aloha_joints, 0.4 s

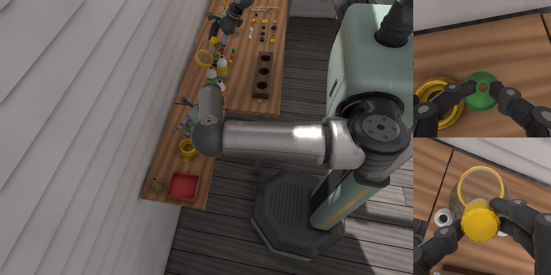R joints 128 63 -126 122 -65 -12 -153, 562 -332 333, 49 -3 -87, 40 -88 26, 29, tips 0 -25 144, 23 17 146, 0 22 146, -23 80 145. L joints 86 10 -114 89 -48 -36 -121, 624 -34 131, 57 -14 -81, -24 -97 0, 10, tips 0 15 144, 23 -78 145, 0 -12 146, -23 -78 145. Torso joints 839. Base. Camera 301 589 1044, 20 -50 -84, -96 -26 -8
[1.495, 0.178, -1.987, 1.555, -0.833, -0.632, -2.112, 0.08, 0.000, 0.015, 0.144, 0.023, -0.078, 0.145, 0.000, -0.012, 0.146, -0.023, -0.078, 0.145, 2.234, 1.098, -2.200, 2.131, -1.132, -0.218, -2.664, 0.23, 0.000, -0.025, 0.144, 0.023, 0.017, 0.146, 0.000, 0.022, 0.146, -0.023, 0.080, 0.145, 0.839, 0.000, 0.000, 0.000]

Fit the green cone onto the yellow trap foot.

[1.513, 0.348, -2.023, 1.691, -0.806, -0.659, -2.104, 0.00, 0.000, 0.010, 0.142, 0.023, -0.077, 0.145, 0.000, -0.003, 0.143, -0.023, -0.077, 0.145, 2.234, 1.101, -2.200, 2.131, -1.131, -0.219, -2.666, 0.12, 0.000, -0.001, 0.134, 0.023, -0.003, 0.138, 0.000, 0.003, 0.139, -0.023, 0.080, 0.145, 0.839, 0.000, 0.000, 0.000]
